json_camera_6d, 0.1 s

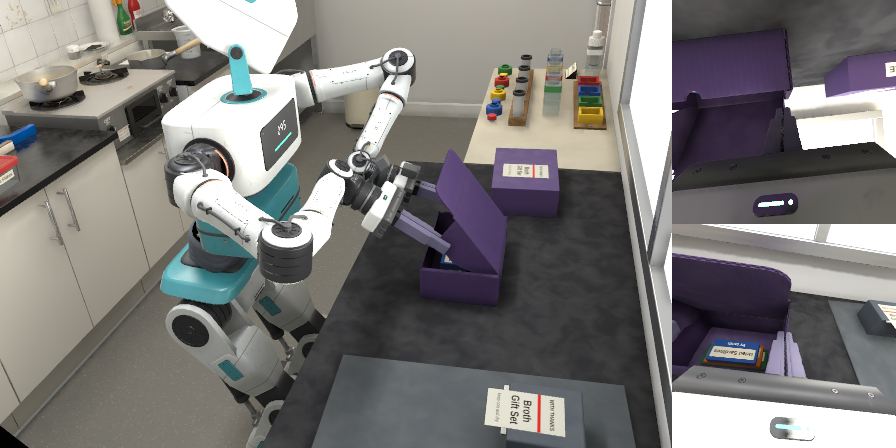R 218 43 1273, 85 52 1, -31 52 -80, 2. L 295 -49 1459, 94 33 -9, 26 -48 84, 2. Base. Camera 832, -8 -86 -51
{"right": {"position": [0.218, 0.043, 1.273], "rotation": [0.426, -0.676, -0.602, -0.306, 0.518, -0.799], "gripper": 0.002}, "left": {"position": [0.295, -0.049, 1.459], "rotation": [-0.233, 0.809, 0.539, 0.256, -0.484, 0.837], "gripper": 0.002}, "base": [0.000, 0.000, 0.000]}

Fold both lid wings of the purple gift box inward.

{"right": {"position": [0.218, 0.044, 1.273], "rotation": [0.428, -0.669, -0.607, -0.305, 0.526, -0.794], "gripper": 0.030}, "left": {"position": [0.296, -0.048, 1.460], "rotation": [-0.250, 0.803, 0.542, 0.253, -0.486, 0.837], "gripper": 0.000}, "base": [0.000, 0.000, 0.000]}
